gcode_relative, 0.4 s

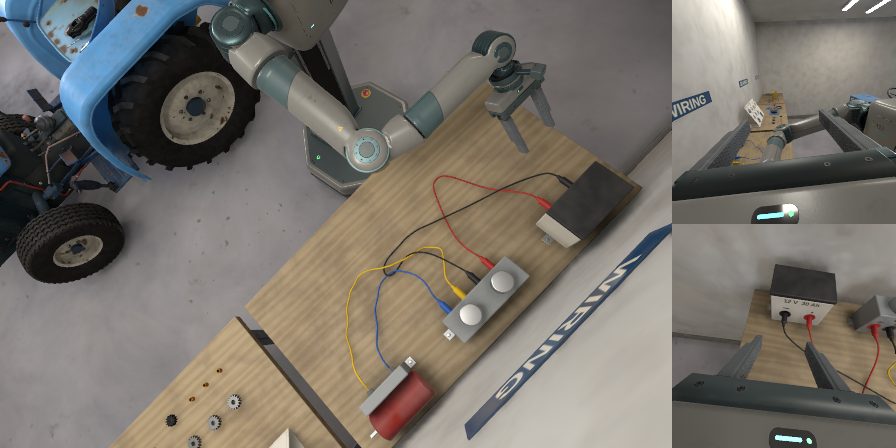R 763 9 167, 62 -9 -78, -15 -99 0, 80. L 545 90 572, -18 -98 -7, -98 17 10, 128. Base. Camera 837 -505 1181, -33 4 -94, 77 59 -24

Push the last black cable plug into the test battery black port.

M2
